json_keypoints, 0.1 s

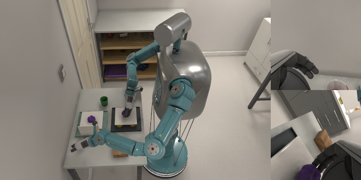R 341 59 83, 33 0 -94, 0 100 0, 45, tips 15 15 125, 21 76 125, 4 75 125. L 611 292 95, 28 -49 -82, -86 -50 0, 67, tips 15 -6 124, 21 -88 125, 4 -88 125. Base. Camera 311 892 1118, -3 -71 -70, -100 5 -1
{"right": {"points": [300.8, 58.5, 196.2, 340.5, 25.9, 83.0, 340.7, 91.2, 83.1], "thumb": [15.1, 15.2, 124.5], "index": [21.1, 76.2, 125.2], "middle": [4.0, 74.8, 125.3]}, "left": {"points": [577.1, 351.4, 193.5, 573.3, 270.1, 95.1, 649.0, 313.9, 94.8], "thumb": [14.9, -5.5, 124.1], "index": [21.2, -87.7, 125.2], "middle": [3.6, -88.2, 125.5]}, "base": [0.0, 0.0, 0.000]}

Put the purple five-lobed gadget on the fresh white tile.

{"right": {"points": [299.8, 57.6, 187.9, 340.5, 32.4, 75.0, 340.6, 82.7, 75.0], "thumb": [15.3, 26.3, 123.4], "index": [21.3, 69.6, 124.3], "middle": [4.7, 70.4, 124.0]}, "left": {"points": [577.0, 351.1, 193.4, 572.9, 269.8, 94.9, 649.0, 313.8, 94.6], "thumb": [14.9, -6.0, 124.0], "index": [21.2, -87.9, 125.2], "middle": [3.6, -87.9, 125.5]}, "base": [-0.1, 0.1, 0.000]}
